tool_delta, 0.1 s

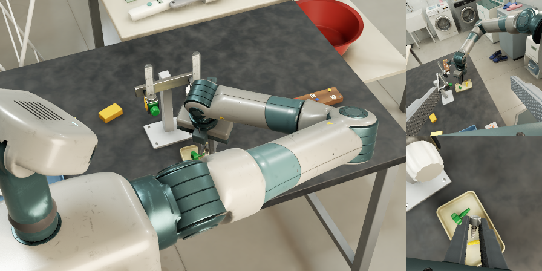R -2 1276 1179, 3 96 28, 94 7 -34, 18. L -475 745 917, 84 52 17, 13 11 -99, 128. Camera 1329, -1 72 70, 100 1 0

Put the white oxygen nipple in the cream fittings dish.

R495502500483521523482 L500500500500500500500
